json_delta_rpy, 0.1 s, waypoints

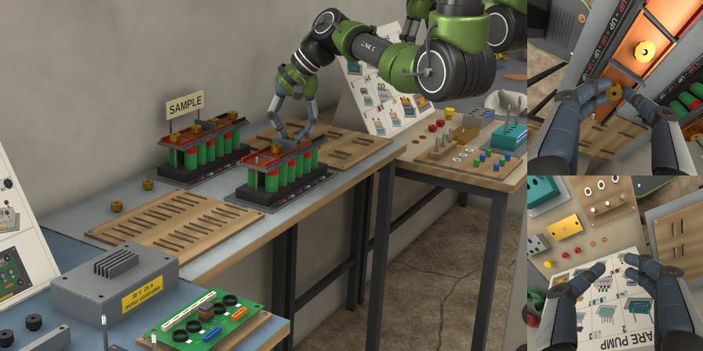R 328 -438 1058, 0 1 -100, 35 94 1, 26, tips 0 -22 145, 12 21 146, -12 21 147. L 429 70 961, 4 -1 -100, 92 39 4, 14, tips 0 17 145, 12 -13 147, -12 -15 146. Base. Camera -234 1439 1463, 44 -82 -37, -88 -48 2

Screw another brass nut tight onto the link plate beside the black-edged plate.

{"right": {"rotation": {"roll": 0.1, "pitch": -0.1, "yaw": 0.4}, "grip": 0.20, "thumb": {"thumb_x": 0.0, "thumb_y": 1.1, "thumb_z": -0.1}, "index": {"index_x": 0.0, "index_y": 0.3, "index_z": 0.1}, "middle": {"middle_x": 0.0, "middle_y": -1.0, "middle_z": 0.0}}, "left": {"position": {"x": 0.0, "y": -0.1, "z": -0.5}, "rotation": {"roll": -0.2, "pitch": -0.4, "yaw": -31.5}, "grip": 0.00, "thumb": {"thumb_x": 0.0, "thumb_y": -7.0, "thumb_z": -2.0}, "index": {"index_x": 0.0, "index_y": 5.4, "index_z": -2.1}, "middle": {"middle_x": 0.0, "middle_y": 6.4, "middle_z": -2.2}}, "base": {"forward": 0.0, "left": -0.2, "turn_left": 0.0}}
